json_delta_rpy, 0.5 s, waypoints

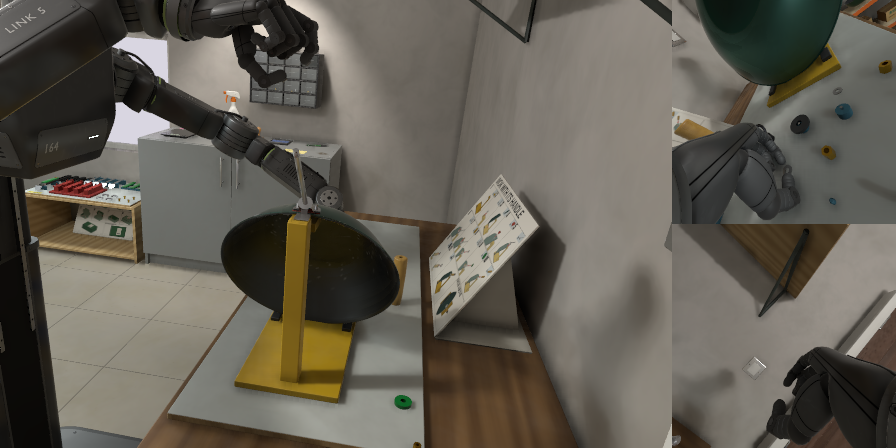R 601 -282 508, 64 0 -77, 77 0 64, 10, tips 14 23 90, 14 56 92, 5 36 62, -9 34 55, -18 33 50. L 602 230 10, 3 -3 -100, -51 86 -4, 5, tips 15 -26 90, 15 -52 91, 6 -36 63, -8 -34 56, -18 -33 50. Base. Camera 728 -833 538, -12 94 -33, 98 15 8

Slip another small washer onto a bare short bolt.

{"right": {"position": {"x": 0.4, "y": 0.0, "z": -0.2}, "thumb": {"thumb_x": 0.1, "thumb_y": 0.1, "thumb_z": 0.0}, "index": {"index_x": -0.1, "index_y": -0.1, "index_z": 0.0}, "middle": {"middle_x": 0.0, "middle_y": 0.0, "middle_z": -0.7}, "ring": {"ring_x": -0.1, "ring_y": 0.1, "ring_z": -0.4}, "little": {"little_x": -0.4, "little_y": 0.1, "little_z": -0.7}}, "left": {"position": {"x": -0.1, "y": -0.1, "z": -1.0}, "grip": 0.01, "thumb": {"thumb_x": 0.4, "thumb_y": -2.9, "thumb_z": -1.4}, "index": {"index_x": 0.3, "index_y": 5.8, "index_z": -0.2}, "middle": {"middle_x": 0.0, "middle_y": 0.0, "middle_z": -0.8}, "ring": {"ring_x": 0.0, "ring_y": 0.0, "ring_z": -0.9}, "little": {"little_x": 0.2, "little_y": 0.0, "little_z": 0.0}}}
